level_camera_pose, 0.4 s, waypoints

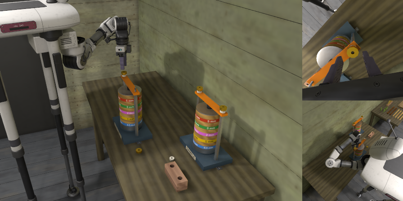R -150 558 1393, 0 100 -1, 13 0 99, 46. Base. Camera 1673, 0 49 87, 100 0 0
R462639598500600499513500599046 B500500500

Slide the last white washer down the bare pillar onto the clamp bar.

R462639598500600499512500599046 B498498500
